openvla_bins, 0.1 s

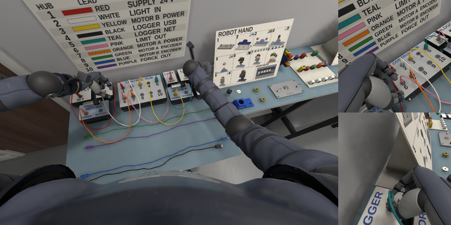R 171 -247 786, -12 -13 98, 98 -19 9, 5, tips 15 32 125, 16 60 126, 7 44 65, -10 42 58, -22 41 53. L -251 -87 576, 34 42 84, 0 89 -45, 13, tips 15 -27 124, 15 -67 125, 6 -43 74, -10 -40 66, -21 -39 60. Base. Head 0 63. Camera 666, 0 -45 -89

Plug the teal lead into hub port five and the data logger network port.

128 129 129 128 128 128 0 128 128 128 128 128 128 128 128 128 128 128 128 128 128 128 128 128 128 128 128 128 34 128 128 128 128 128 128 128 128 128 128 128 128 128 128 128 128 128 128 128 128
